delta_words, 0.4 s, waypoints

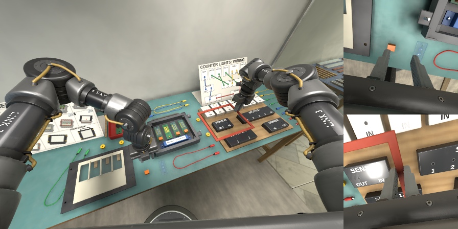R 413 560 557, 1 100 0, 94 0 35, 13. L -114 563 242, 0 100 1, 94 -1 34, 39. Base. Camera 1534, 0 74 67, 100 0 0

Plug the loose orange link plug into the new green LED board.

R right 0 tipaway 0 close 13 L left 12 down 47 near 30 tipnear 1 B500500500
